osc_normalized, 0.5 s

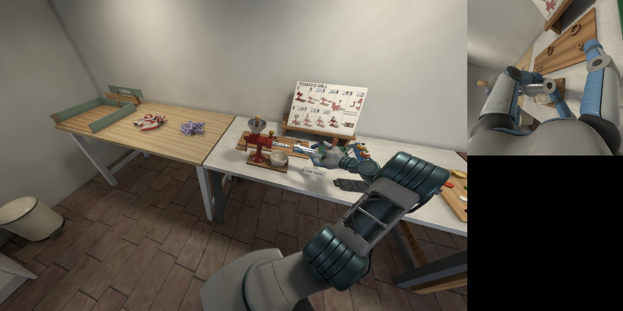R 441 -500 151, 95 4 -32, -32 28 -90, 23, tips 0 -20 156, 97 0 155, 0 22 156, -97 0 156. Base. Camera 18 130 673, 70 -29 -66, -39 -92 0

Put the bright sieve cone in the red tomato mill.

[0.075, 0.071, 0.000, 0.044, -0.037, 0.074, 0.89, 0.000, 0.000, 0.000, 0.000, 0.000, 0.000, 0.000, 0.000, 0.000, 0.000, 0.000, 0.000, 0.000, 0.000, 0.000]
